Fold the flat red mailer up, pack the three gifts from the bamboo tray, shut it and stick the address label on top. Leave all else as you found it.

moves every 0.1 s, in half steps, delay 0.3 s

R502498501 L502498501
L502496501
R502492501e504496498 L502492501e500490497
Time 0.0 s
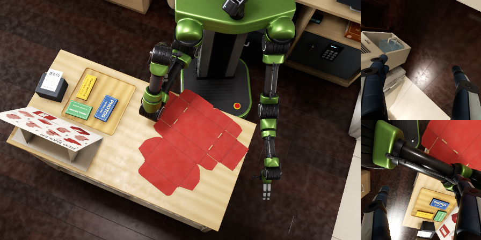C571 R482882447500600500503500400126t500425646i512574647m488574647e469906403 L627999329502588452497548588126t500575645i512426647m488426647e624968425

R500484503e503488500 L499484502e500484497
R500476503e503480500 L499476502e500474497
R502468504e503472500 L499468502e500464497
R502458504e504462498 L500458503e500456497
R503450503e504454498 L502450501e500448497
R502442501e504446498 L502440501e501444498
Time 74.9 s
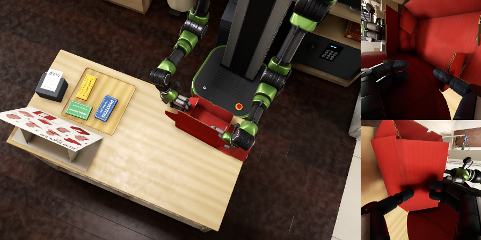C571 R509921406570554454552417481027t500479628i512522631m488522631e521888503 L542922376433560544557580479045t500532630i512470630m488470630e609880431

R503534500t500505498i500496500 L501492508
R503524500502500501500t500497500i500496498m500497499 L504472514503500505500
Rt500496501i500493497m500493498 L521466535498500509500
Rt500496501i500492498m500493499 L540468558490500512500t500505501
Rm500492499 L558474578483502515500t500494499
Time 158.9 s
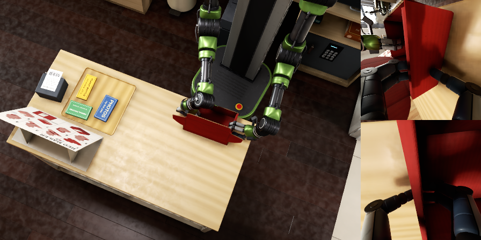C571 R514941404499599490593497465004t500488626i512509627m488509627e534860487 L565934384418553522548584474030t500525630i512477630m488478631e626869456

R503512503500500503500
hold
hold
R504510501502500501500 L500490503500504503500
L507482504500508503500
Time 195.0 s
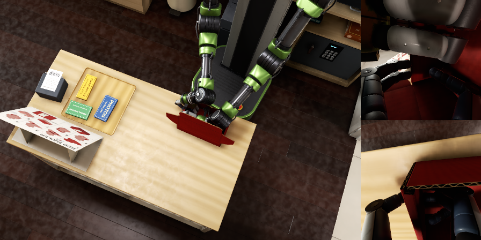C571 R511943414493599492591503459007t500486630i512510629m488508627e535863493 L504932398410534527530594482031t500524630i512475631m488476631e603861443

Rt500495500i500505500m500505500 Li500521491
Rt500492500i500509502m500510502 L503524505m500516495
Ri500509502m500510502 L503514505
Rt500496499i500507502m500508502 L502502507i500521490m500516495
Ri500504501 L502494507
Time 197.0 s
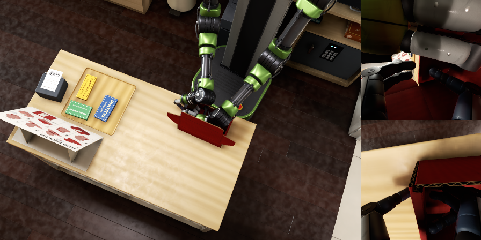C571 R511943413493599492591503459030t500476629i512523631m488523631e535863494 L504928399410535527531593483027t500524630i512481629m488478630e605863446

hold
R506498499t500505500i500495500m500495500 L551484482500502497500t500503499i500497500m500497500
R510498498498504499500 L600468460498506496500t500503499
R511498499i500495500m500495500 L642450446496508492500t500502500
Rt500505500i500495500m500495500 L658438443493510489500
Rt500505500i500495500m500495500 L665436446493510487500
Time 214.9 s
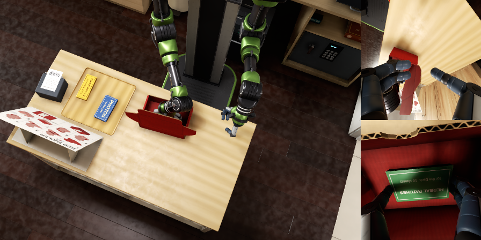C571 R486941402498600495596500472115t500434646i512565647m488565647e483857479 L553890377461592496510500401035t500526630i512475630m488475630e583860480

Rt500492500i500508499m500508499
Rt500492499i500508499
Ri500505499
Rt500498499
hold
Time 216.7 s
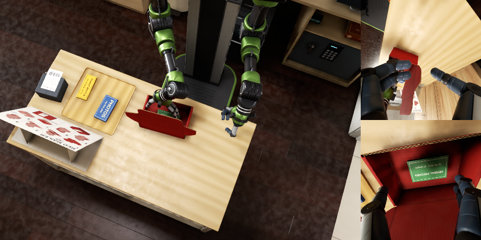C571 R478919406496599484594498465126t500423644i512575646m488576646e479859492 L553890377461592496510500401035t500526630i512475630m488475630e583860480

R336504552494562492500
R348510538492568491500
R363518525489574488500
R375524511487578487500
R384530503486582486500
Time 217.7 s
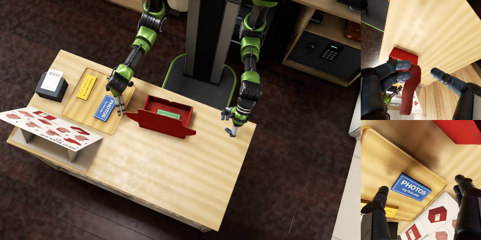C571 R424921418494597476535480408126t500423644i512575646m488576646e471859493 L553890377461592496510500401035t500526630i512475630m488475630e583860480

R454534496496582479500
R464528497497570482500
R477518499499546489500
hold
hold
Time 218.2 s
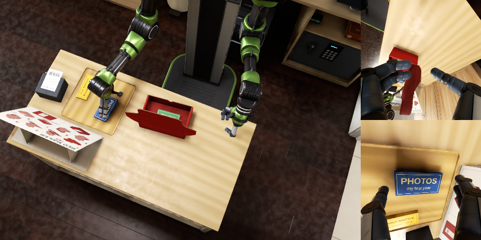C571 R411929417493597476473475407126t500423644i512575646m488576646e462857483 L553890377461592496510500401035t500526630i512475630m488475630e583860480

hold
hold
R494502495506498499500t500496498i500504498m500504498
R488506490511498496500t500493495i500508495m500508495
R488514490519498495500t500493496i500507496
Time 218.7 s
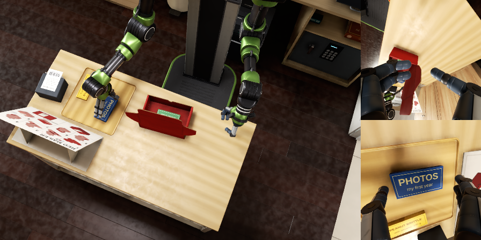C571 R409931417493597477458476412126t500423644i512575646m488576646e458855481 L553890377461592496510500401035t500526630i512475630m488475630e583860480

R491522492523500493500
R498530496526500493500m500502499
R498534499526500493500
R500536500521500494500
R502534501515500497500
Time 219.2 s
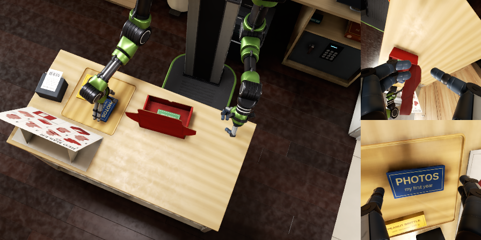C571 R407934416496599487458486410126t500416640i512582642m488583641e454852474 L552890377461592496510500401035t500526630i512475630m488475630e583860480

R502524501510500498500
hold
R502504501
hold
hold
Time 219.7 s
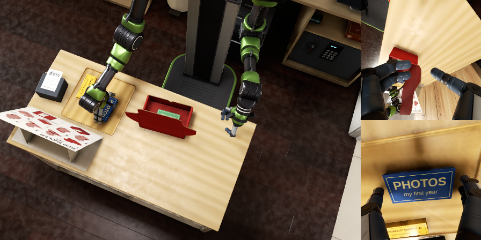C571 R407941416500600499458499409126t500415640i512583642m488583641e446845463 L552890377461592496510500401035t500526630i512475630m488475630e583860480

hold
Rt500506503i500495503m500494503
Rt500514505i500487505m500486505
Rt500513505
Ri500489503m500490503
Rt500507503i500495502
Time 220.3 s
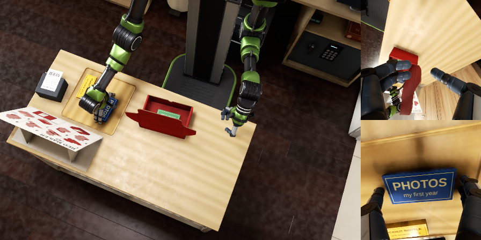C571 R407941416500600500458500409126t500416641i512582642m488583642e445844461 L552890377461592496510500401035t500526630i512475630m488475630e583860480

Rt500514505i500490504m500489504
Rt500521506i500486505m500485505
Rt500523506i500483505m500483505
hold
Rm500482505
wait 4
R502498501497500500500
R502486501493500502500
R503474503489498504500
R506454505478494508500
R514438509467488512500
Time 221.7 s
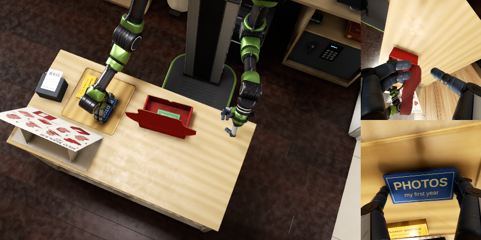C571 R407941416500600500458500409126t500426644i512573646m488573646e445844461 L553890377461592496510500401035t500526630i512475630m488475630e583860480

R521430512466474513500
R531434512475454515500
R537444512486438517500
R544456510495428519500
R549462509499424520500
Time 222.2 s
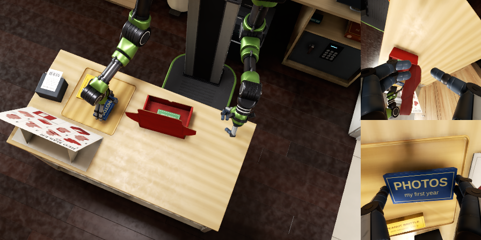C571 R408933416495599485464484408126t500426644i512573646m488573646e455853475 L552890377461592496510500401035t500526630i512475630m488475630e583860480

R556466510502422520500
R571466511505422517500
R585468510507424516500
R598470510511424514500
R606472506513424516500
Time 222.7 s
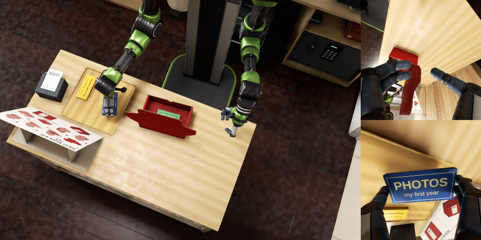C571 R415924417493597477505477403126t500426644i512573646m488573646e467858487 L552890377461592496510500401035t500526630i512475630m488475630e583860480

R614476500513426513500
R623480492510430513500
R636486479508436512500
R647492465507442511500
R656498454505446509500
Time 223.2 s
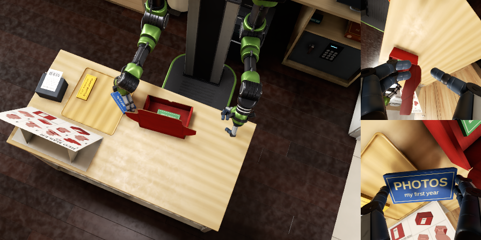C571 R435918419494598480559487420126t500426644i512573646m488573646e475860498 L553890377461592496510500401035t500526630i512475630m488475630e583860480

R659500447505450507500
R661502445503450505500
R662502444503450505500
R638502455503458505500
R591500471
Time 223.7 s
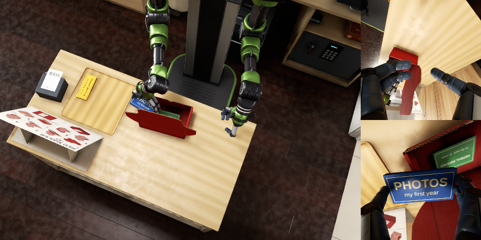C571 R463917412494598483586497449126t500426644i512573646m488573646e477860499 L553890377461592496510500401035t500526630i512475630m488475630e583860480

hold
hold
R503498500
hold
hold
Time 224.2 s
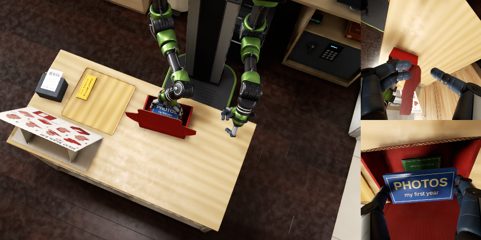C571 R486917404494598484596501472126t500426644i512573646m488573646e481859490 L553890377461592496510500401035t500526630i512475630m488475630e583860480

hold
R498532499505500497500
R498566496512500494500
R498596493517500495500
R498602493517500495500
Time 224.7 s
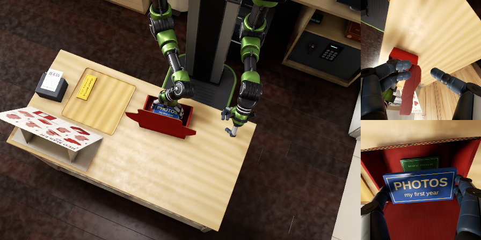C571 R486917403495599484596501472126t500426644i512573646m488573646e481859490 L553890377461592496510500401035t500526630i512475630m488475630e583860480

R498586496514500496500
R500562500
R500534503
R500516503501500498500
hold
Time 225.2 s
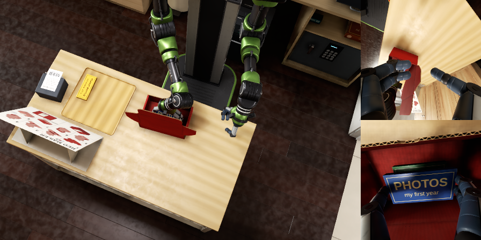C571 R486934402498600494596500472126t500426644i512573646m488573646e483858482 L553890377461592496510500401035t500526630i512475630m488475630e583860480

hold
hold
Rt500516505i500488504m500487504
Rt500505502i500496502m500496502
Rt500499500i500501500m500501500
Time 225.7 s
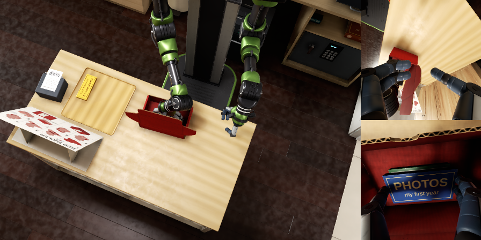C571 R486937402499600495596500472126t500426644i512573646m488573646e483857480 L553890377461592496510500401035t500526630i512475630m488475630e583860480

Rt500498500i500502500m500502500
Rt500497499i500503499m500503499
Rt500496499i500503499m500504499
Rt500493497i500506497m500506497
Rt500495497i500504497m500504497
Rt500498498m500502498
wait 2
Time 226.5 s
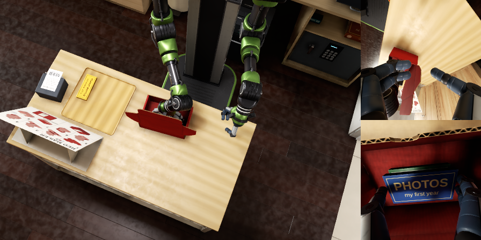C571 R486938402499600495596500472126t500421643i512578645m488578645e483857480 L553890377461592496510500401035t500526630i512475630m488475630e583860480

hold
R499498502
R499490502
R497472503499500502500t500500501i500500501
R496428507489500504500
R489388517479502506500
R452382530478510505500i500499500
